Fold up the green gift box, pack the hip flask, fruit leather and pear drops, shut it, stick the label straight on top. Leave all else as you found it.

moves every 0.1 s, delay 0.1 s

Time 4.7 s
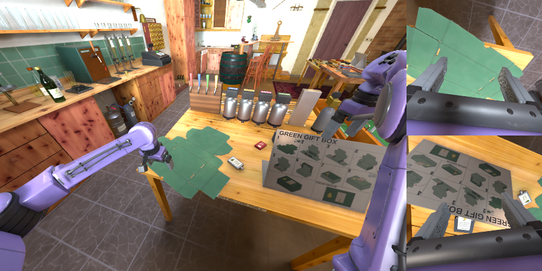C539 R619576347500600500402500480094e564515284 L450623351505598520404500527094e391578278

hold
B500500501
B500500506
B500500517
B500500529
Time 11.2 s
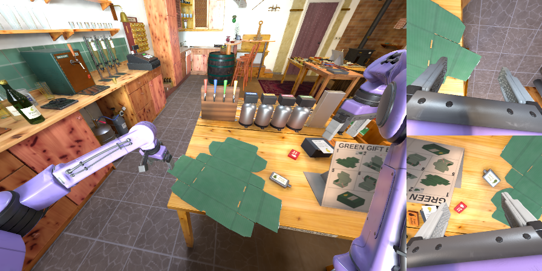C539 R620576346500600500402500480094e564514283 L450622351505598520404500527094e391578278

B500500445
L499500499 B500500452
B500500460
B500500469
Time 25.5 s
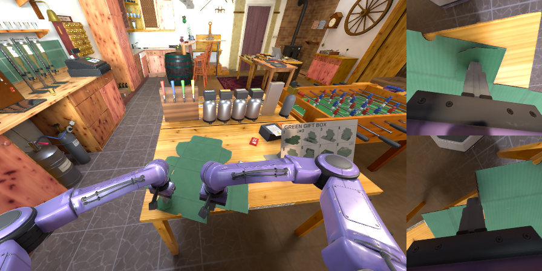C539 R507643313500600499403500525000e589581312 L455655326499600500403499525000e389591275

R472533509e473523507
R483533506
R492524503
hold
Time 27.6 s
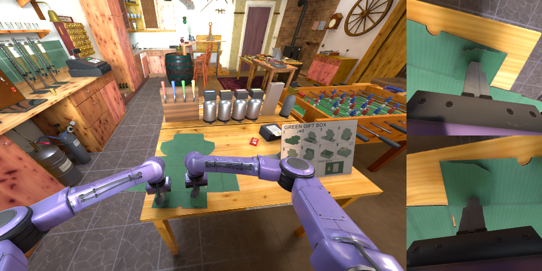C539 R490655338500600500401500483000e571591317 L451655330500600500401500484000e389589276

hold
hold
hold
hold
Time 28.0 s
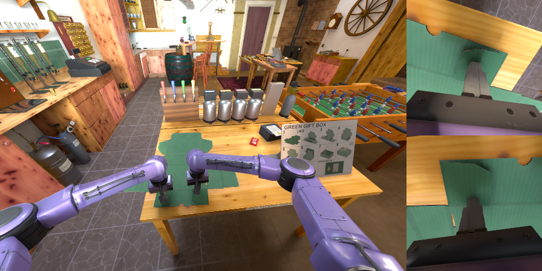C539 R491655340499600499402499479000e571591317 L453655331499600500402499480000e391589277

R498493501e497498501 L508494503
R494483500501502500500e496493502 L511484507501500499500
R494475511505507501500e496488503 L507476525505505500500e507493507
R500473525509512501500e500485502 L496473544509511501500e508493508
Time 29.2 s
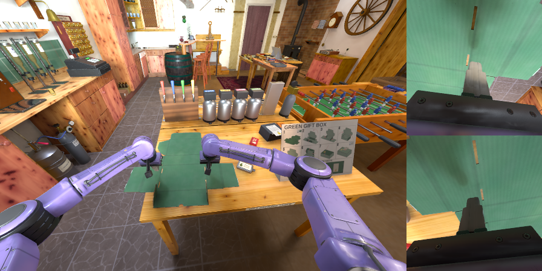C539 R506647371498596528400499495000e579588314 L434647366499596527400501495000e393589279

R548505559515500500500e518506492 L445504555516500502500e507507504
R545504556514500500500e514505493 L448503552515500501500e510506506
R533503541510500500500 L461502537511500501500
R519501523 L477502521
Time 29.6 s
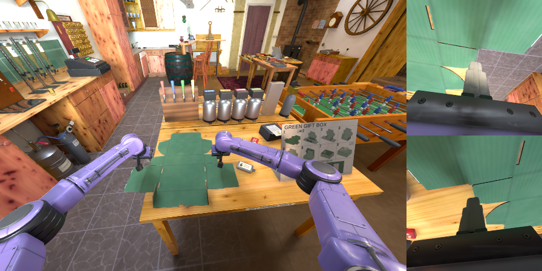C539 R521648389497591542400500495000e585589312 L417648383498591542400500495000e395591279

R507500509503500500500
hold
hold
hold
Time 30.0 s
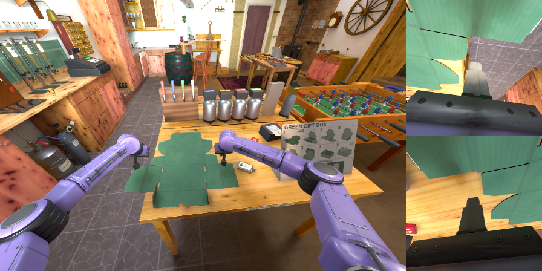C539 R524648393497589545400500495000e586590311 L413648387498589545400500495000e396592280

R500512500 L500512500
R499522499 L500522500
R499526499 L500527500
R498522499 L501523501
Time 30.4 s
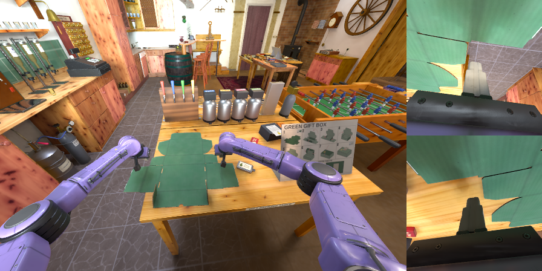C539 R524652393497589545400500495000e586591311 L413652387498589545400500495000e397593280

R494513500 L506515500
R489506499 L510507500
R488501499e492505502 L509502500
R489500499
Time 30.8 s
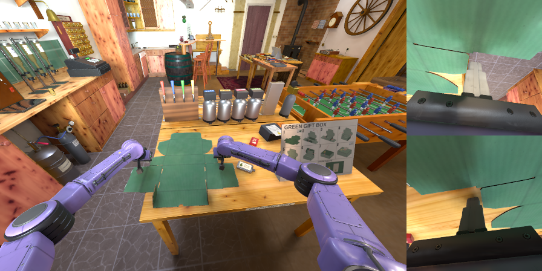C539 R522656393497589545400500495000e584592312 L415657387497589545400500495000e398595281

R493496500
R494492500
R493483500
R491476499
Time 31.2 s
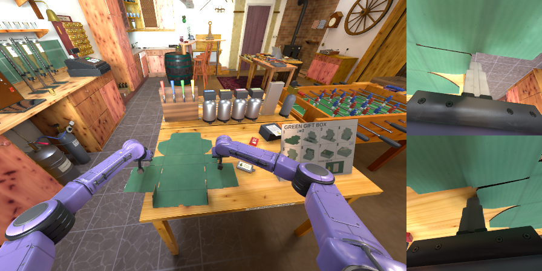C539 R521655393498589545400501495000e583593312 L415657387497589545400499495000e398594281

R486470499
R480468499
R474469498e486491507
R468473498
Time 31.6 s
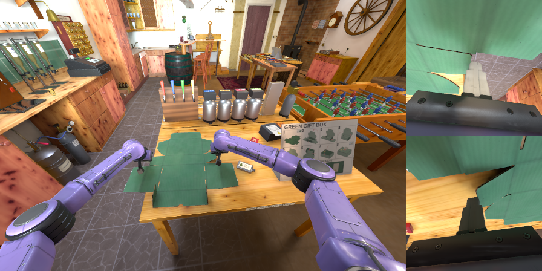C539 R517646392498589545400501495000e582589313 L415657387497589545400499495000e399594281

R462483498
R456494498
R451506497e462504508
R449512498e458507506
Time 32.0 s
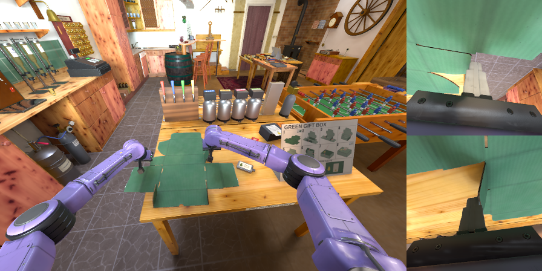C539 R506641392498589545400500495000e575587316 L416657387497589545400499495000e399594281

R453521497e458511504
R459529498e461514501
R471533498
R482531499 L502500500
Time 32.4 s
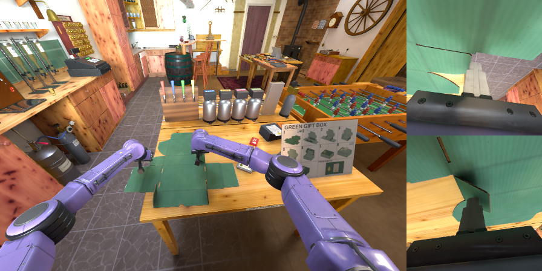C539 R492647391498589545400500495000e562590317 L416657387497589545400500495000e399594281

R491523499 L504499500
L505498501
L506494501
L505490501e500500500
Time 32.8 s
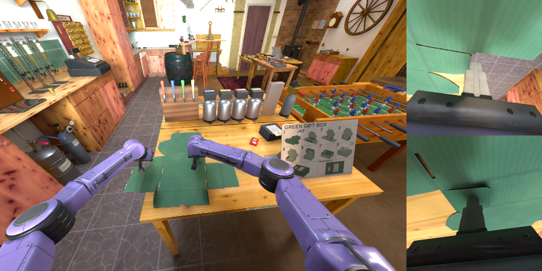C539 R488654391498589545400500495000e557593317 L416657387497589545400499495000e399594281

L507483501
L510477501
L515471501
L520468501
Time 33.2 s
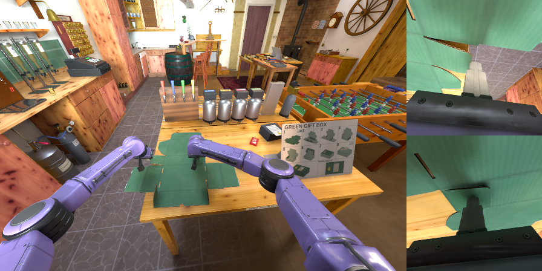C539 R489654391498589546400500495000e557593317 L417651387497589545400499495000e399593282

L527470502
L532475502e508492506
L538484503e513497507
L543495503
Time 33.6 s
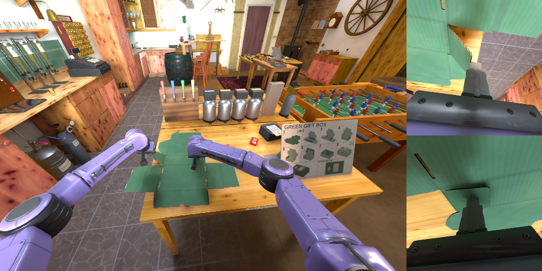C539 R488654391498589546400500495000e557593317 L423642387497589545400499494000e399589283

L548505503
L550512503
L547522503
L541529503e528513508
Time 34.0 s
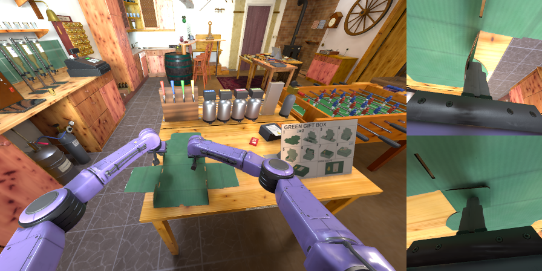C539 R488654391497589546400500495000e556593317 L439643388497589545400500495000e405589286

L529533501
L518532501
L509523500
R499500500 L504511500
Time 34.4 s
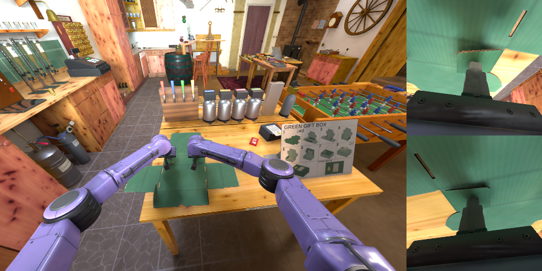C539 R488654391497589545400500495000e556593317 L448652389497589545400500495000e413593289

R495491500 L506495500
R491480497501500500500 L509481498501500500500
R494465486504500501500e514487502 L508466487504500500500e477490494
R502455473508500501500e532485502 L501455473509500500500e456488484
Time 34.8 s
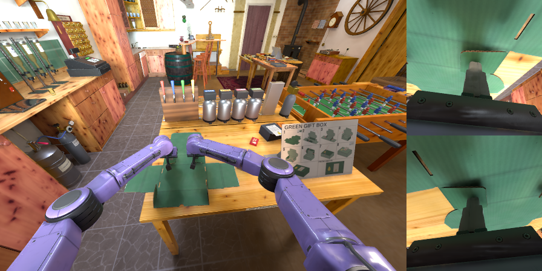C539 R487651390497589546400500495000e556592317 L450651388497589546400500495000e414593289

R511451460512500501500e545484499 L494451460512500500500e442487476
R515453453514500501538e548484497 L490453451514500500538e439487468
R520464446514500500500e548487493 L486464444513500501500e440490462
R524474442513500500500e546491491 L483474439513500501500e445496457
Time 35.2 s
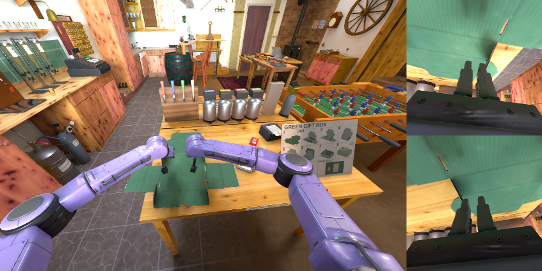C539 R489636379496582557400499495031e567587317 L449636377497582557400500495028e399589283

R526483439513500500500e542494489 L481482436513500501500
R527487437513501501500e537496488 L480487434513500501500
R524493436513501500500e530501489 L483493433513500501500
R521500434512501500500e522504491 L486500432512500501500
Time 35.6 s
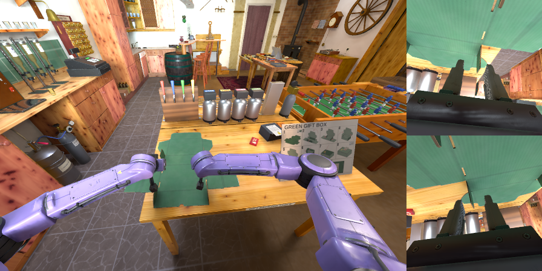C539 R497630359496573568400499495038e581584314 L443630357496573568400500495038e382588268

R516509434512500499500e510511494 L491509433512500502500
R511513438512500499500e500517497 L495514437511500502500
R506512455e496514500 L499512454
R503507474 L500507473
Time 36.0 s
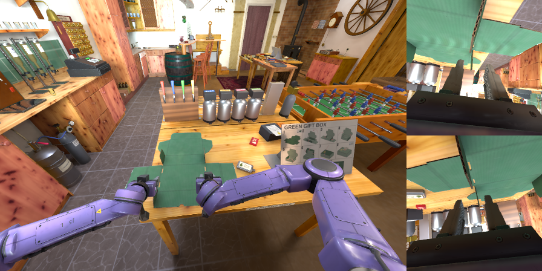C539 R502633339496564577400501494038e586587312 L441633336495563577400498495038e372590253

L500503490502500500500
hold
hold
hold
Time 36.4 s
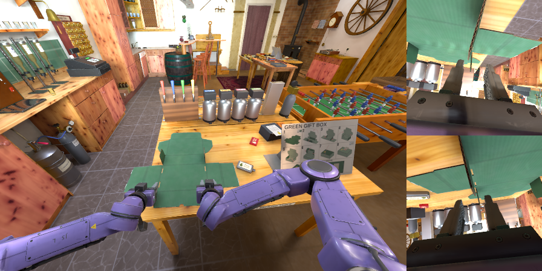C539 R503633335496562579400501495038e585589312 L441634332495561579400498495038e370591248

hold
hold
R501511497 L501511497
R501522494 L501521494
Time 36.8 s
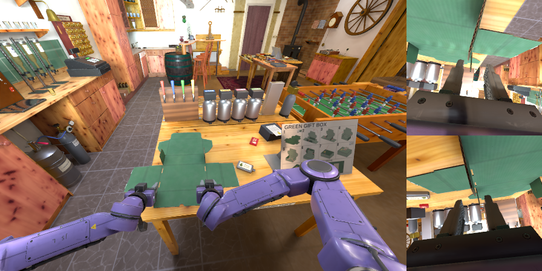C539 R503634335497562579400501495038e585589312 L441634332495561579400498495038e370591248

R502531492 L502531491
R502532492 L502532491
R501524494 L502524493
R501514497 L501514496
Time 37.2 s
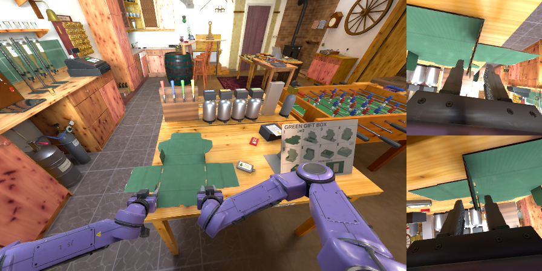C539 R503641333497562579400501495038e584592311 L441641330495561579400498495038e371593248

hold
R500502499500500500484 L500502499500499500484
hold
L500500500
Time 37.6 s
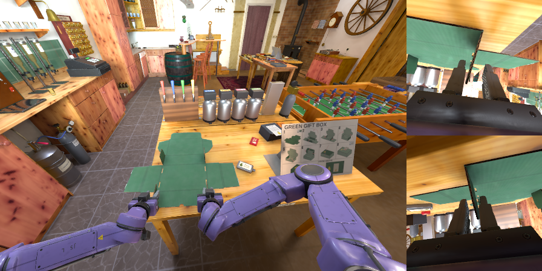C539 R503645332497562579400501495022e584593311 L441645329495561579400498495033e371595248

hold
hold
R500500500500499500478 L500500500500500500478
Re502503498
hold
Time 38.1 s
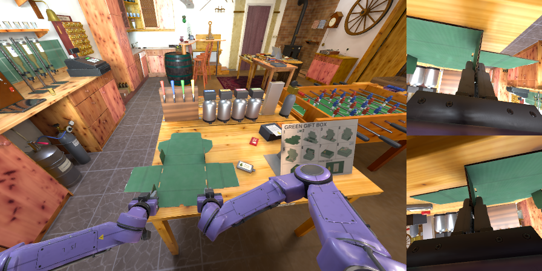C539 R503645332497562579400501495006e584593311 L441645329494561579400498494007e371595248

hold
hold
hold
R501498497496500500500 L501498496496500500500
